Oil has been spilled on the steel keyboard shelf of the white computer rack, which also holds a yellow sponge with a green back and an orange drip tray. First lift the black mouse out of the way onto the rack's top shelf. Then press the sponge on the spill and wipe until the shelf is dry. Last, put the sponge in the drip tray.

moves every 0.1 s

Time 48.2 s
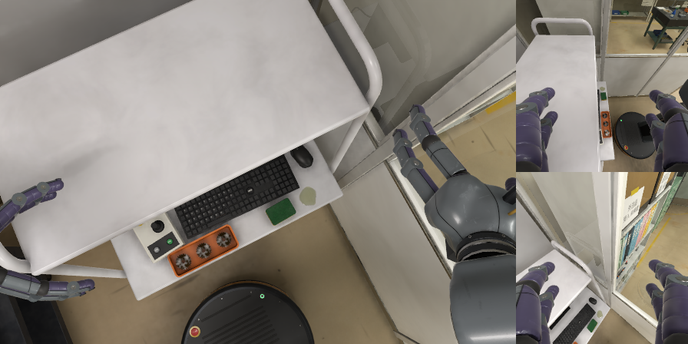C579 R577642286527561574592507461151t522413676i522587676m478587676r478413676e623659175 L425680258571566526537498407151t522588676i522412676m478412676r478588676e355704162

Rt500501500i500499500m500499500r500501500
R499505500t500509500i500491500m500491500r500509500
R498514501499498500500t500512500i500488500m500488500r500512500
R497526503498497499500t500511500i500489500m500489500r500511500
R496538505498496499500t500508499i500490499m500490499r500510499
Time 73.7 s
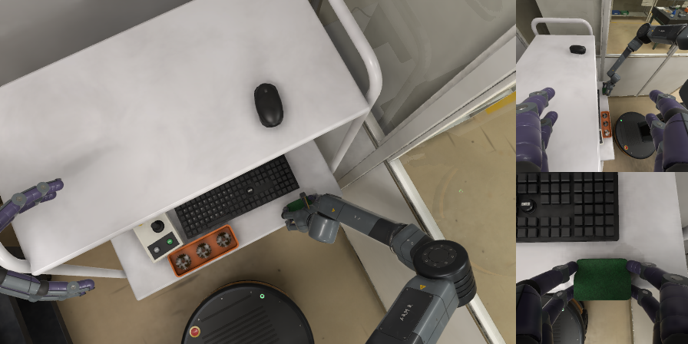C579 R544874288485594531591500542078t522452676i522549676m478549676r478450676e601720241 L425680258571566526537497407151t522588676i522412676m478412676r478588676e355704162

R467481487m500496500
R465474487
R471477490
R480484493
R490492496 L500500500
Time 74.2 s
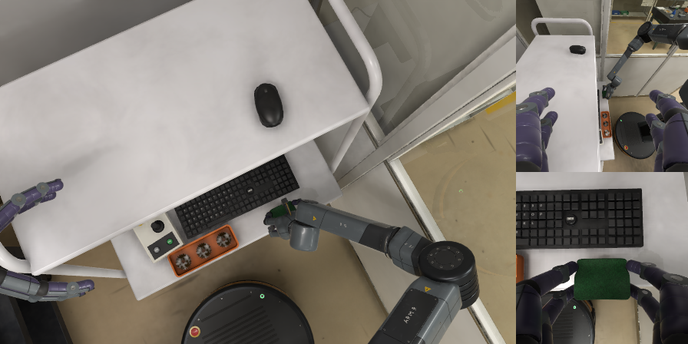C579 R530863283486594531591500542078t522452676i522549676m478549676r478450676e602718240 L425679258571566526537498407151t522588676i522412676m478412676r478588676e355704162

R497498499
hold
hold
R491499496
R481498492
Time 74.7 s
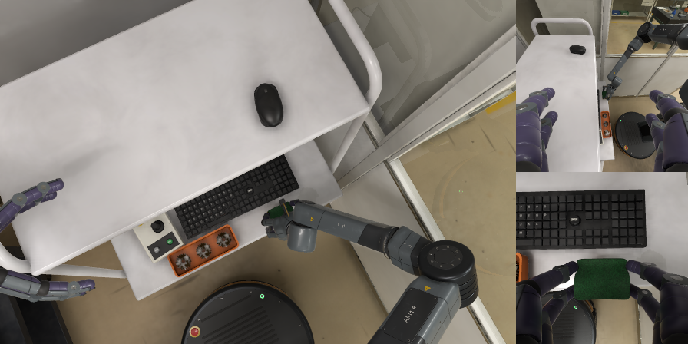C579 R527863282485594531591500542078t522452676i522549676m478549676r478450676e602719240 L425679258571566526537498407151t522588676i522412676m478412676r478588676e355704162

R469497487e489508507
R461496484500499500500
R453495482
R452495480500499499500
R451496479
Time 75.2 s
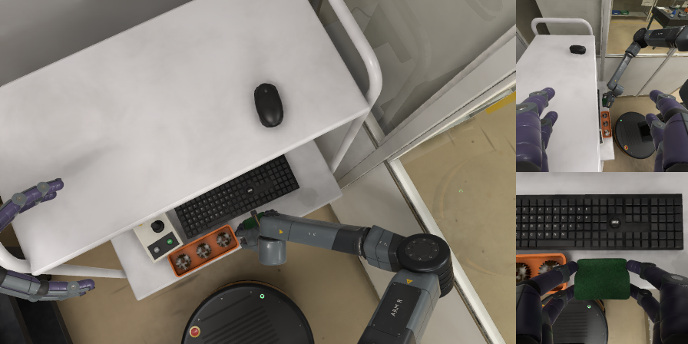C579 R504861272485594531590500544078t522452676i522549676m478549676r478450676e594726244 L425680258571566526537497407151t522588676i522412676m478412676r478588676e355704162

R451497479
R451498478e471521508
R452499478500499500500
R452501478
R452503476
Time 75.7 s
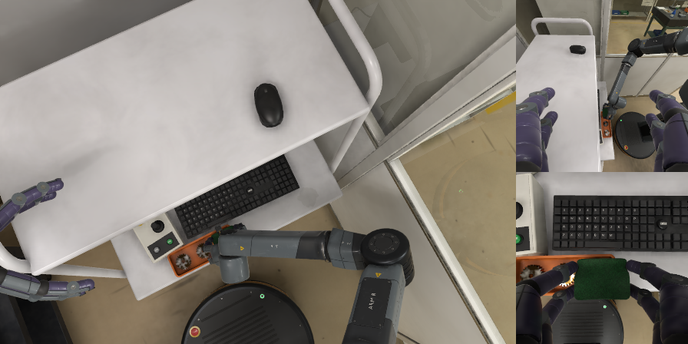C579 R478861260485594530590500545078t522452676i522549676m478549676r478450676e578738247 L425680258571566526537497407151t522588676i522412676m478412676r478588676e355704162

R453502476
R456503477
R467512484
R480520490
R493520496
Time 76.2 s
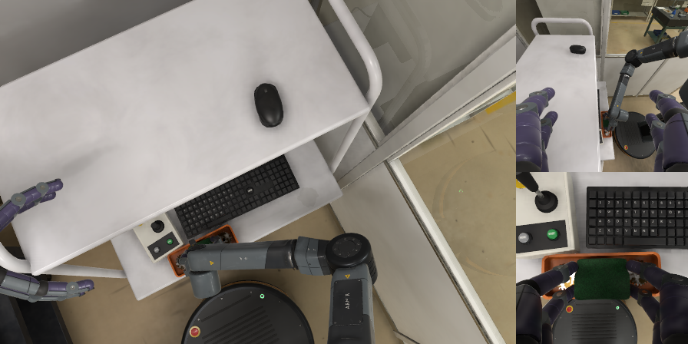C579 R460867251486594530590499544078t522452676i522549676m478549676r478450676e560749246 L425680258571566526537497407151t522588676i522412676m478412676r478588676e355704162

R499515499
R501508500
hold
hold
R500500500
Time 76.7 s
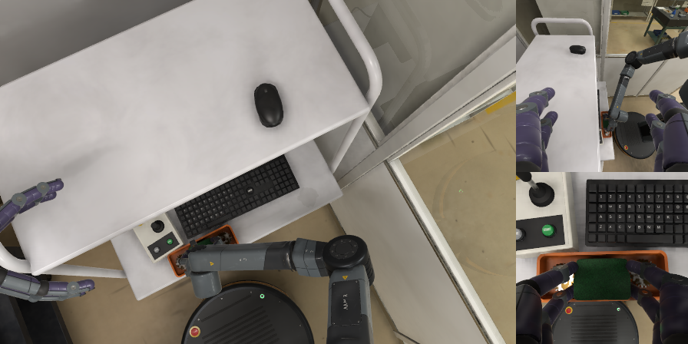C579 R460870251485594531590500545078t522452676i522549676m478549676r478450676e559751244 L425679258571566526537498407151t522588676i522412676m478412676r478588676e355704162

Rm500497500
Rt500497500i500502500m500501500r500498500
Rt500489500i500510500m500510500r500490500
Rt500484500i500515500m500515500r500486500
Rt500486500i500514500m500514500r500487500
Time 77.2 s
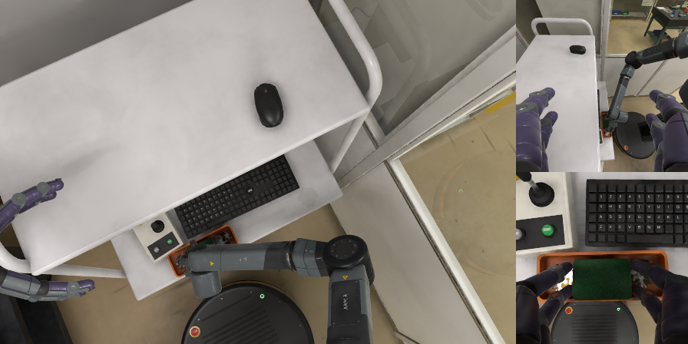C579 R460870251485594531590500545102t522439676i522560676m478560676r478439676e559751244 L425680258571566526537497407151t522588676i522412676m478412676r478588676e355704162

hold
Rt500497500i500504500m500503500r500497500
Ri500501500
hold
hold
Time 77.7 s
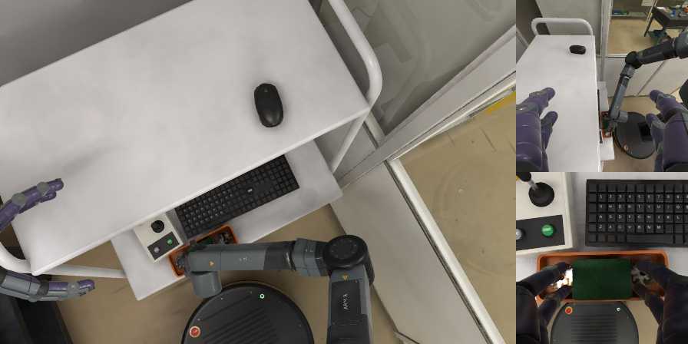C579 R460870251485594531590500545112t522434676i522566676m478566676r478434676e559751244 L425680258571566526537497407151t522588676i522412676m478412676r478588676e355704162

R500499500
R501492499
R502483497
R504471494
R507462490501500501500
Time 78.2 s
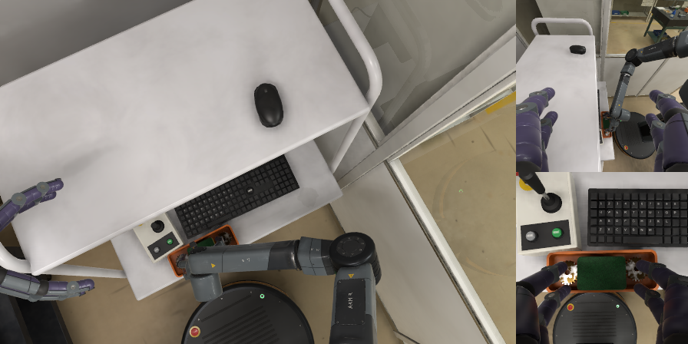C579 R461861250485594531589500545112t522434676i522566676m478566676r478434676e562748246 L425680258571566526537497407151t522588676i522412676m478412676r478588676e355704162

R511458486503500501500
R515458481503500501500e522484505
R517461479504500502500
R518466480504500502500
R515474483503500501500e514490500
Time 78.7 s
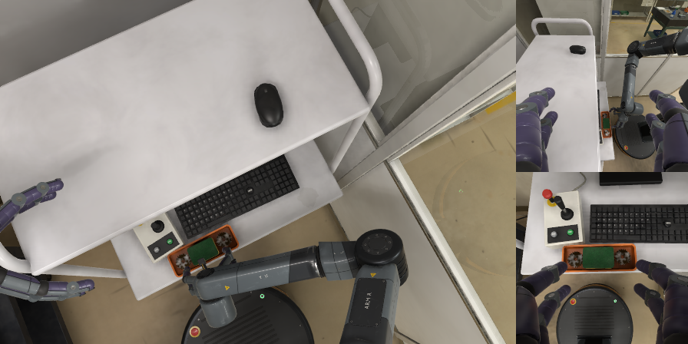C579 R469840240481591536589501545112t522434676i522566676m478566676r478434676e575740247 L425679258571566526537497407151t522588676i522412676m478412676r478588676e355704162

R509482488502500500500e503489507
R504492494e498492507
hold
hold
hold
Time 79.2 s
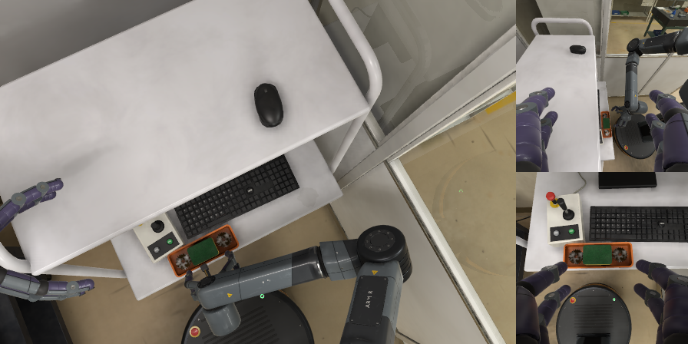C579 R471837238481591537589500545112t522434676i522566676m478566676r478434676e576737249 L425680258571566526537497407151t522588676i522412676m478412676r478588676e355704162

hold
hold
hold
hold
hold
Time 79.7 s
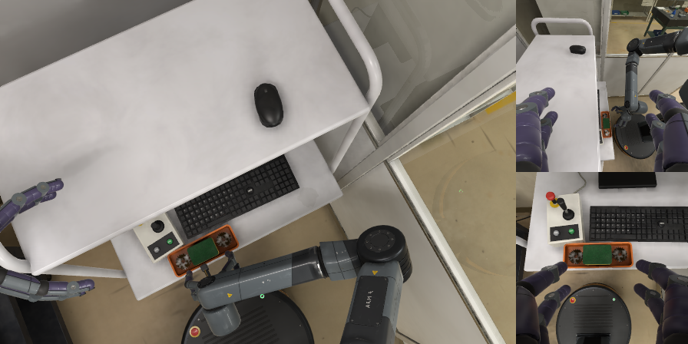C579 R471837238481591537589500545112t522434676i522566676m478566676r478434676e576737249 L425680258571566526537497407151t522588676i522412676m478412676r478588676e355704162

hold
hold
hold
R500499500
hold
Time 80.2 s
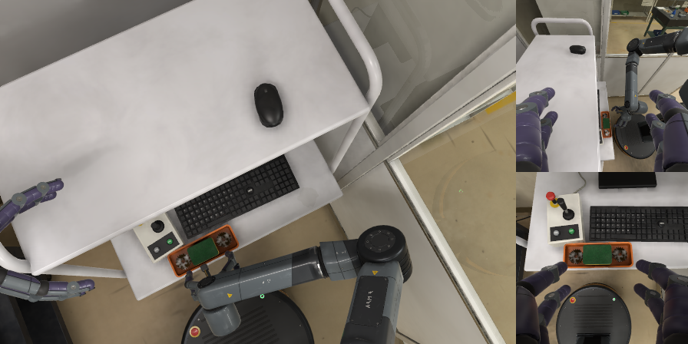C579 R471837238481591537589500545112t522434676i522566676m478566676r478434676e576737249 L425680258571566526537497407151t522588676i522412676m478412676r478588676e355704162

hold
hold
hold
hold
hold
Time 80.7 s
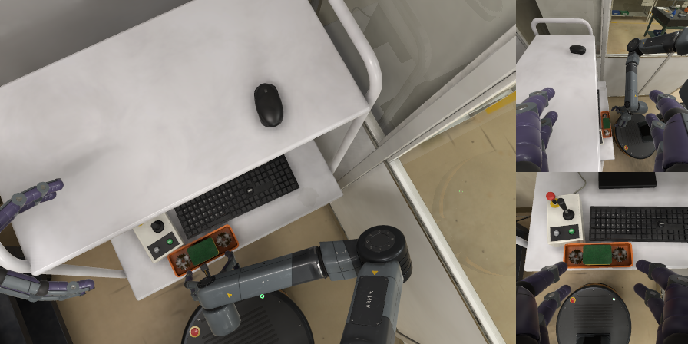C579 R471837238481591537589500545112t522434676i522566676m478566676r478434676e576737249 L425680258571566526537497407151t522588676i522412676m478412676r478588676e355704162

done
